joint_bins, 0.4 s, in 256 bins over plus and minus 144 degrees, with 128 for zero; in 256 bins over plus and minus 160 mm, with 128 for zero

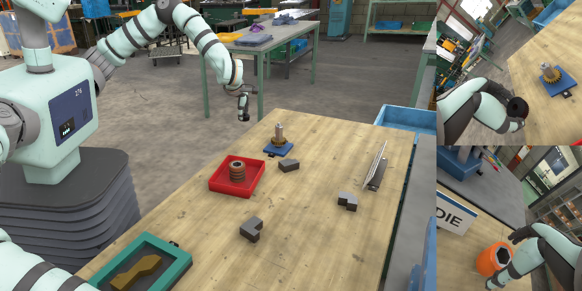R joints 74 77 -87 55 -117 50 -138, 595 -613 62, -1 1 -100, 70 -72 -1, 75, tips 13 -5 105, 17 83 106, 3 83 105. L joints 131 42 -137 89 132 -90 162, 561 247 168, 0 0 -100, -12 -99 0, 31, tips 13 -16 104, 18 -62 105, 3 -59 105. Torso joints 213. Base. Camera 671 -725 594, -18 86 -48, 98 17 -6

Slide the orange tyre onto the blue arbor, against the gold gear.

126 126 128 126 128 126 129 148 128 138 127 128 117 127 128 115 128 128 128 128 128 128 128 128 51 128 128 128 128 128 128 128 128 128 128 128 128 128
